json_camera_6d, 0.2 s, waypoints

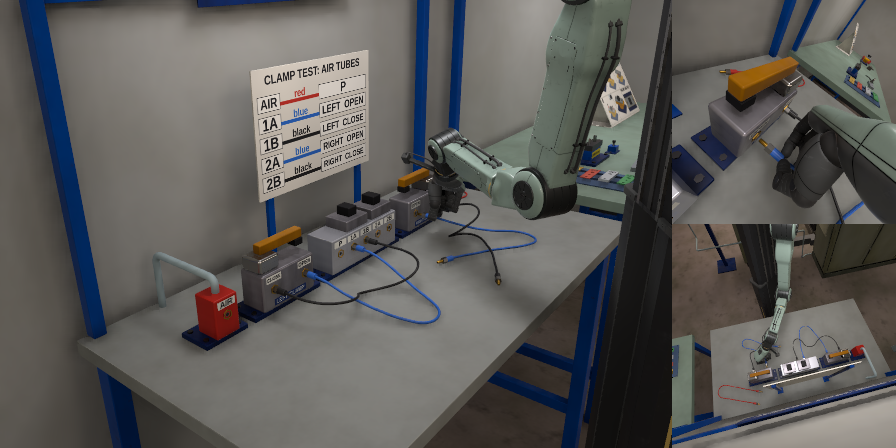R 269 -11 1679, -15 93 35, 46 -24 86, 0, tips 22 43 130, 25 65 131, 8 54 75, -13 52 66. Base. Camera 689, -2 -92 -38
{"arm": {"position": [0.269, -0.011, 1.679], "rotation": [-0.876, -0.290, 0.386, 0.458, -0.243, 0.855], "gripper": 0.000, "thumb": [0.022, 0.043, 0.130], "index": [0.025, 0.065, 0.131], "middle": [0.008, 0.054, 0.075], "ring": [-0.013, 0.052, 0.066]}, "base": [0.000, 0.000, 0.000]}

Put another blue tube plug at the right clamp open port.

{"arm": {"position": [0.265, -0.011, 1.686], "rotation": [-0.884, -0.304, 0.355, 0.441, -0.291, 0.849], "gripper": 0.000, "thumb": [0.023, 0.052, 0.125], "index": [0.026, 0.057, 0.127], "middle": [0.008, 0.054, 0.075], "ring": [-0.014, 0.052, 0.066]}, "base": [0.000, 0.000, 0.000]}
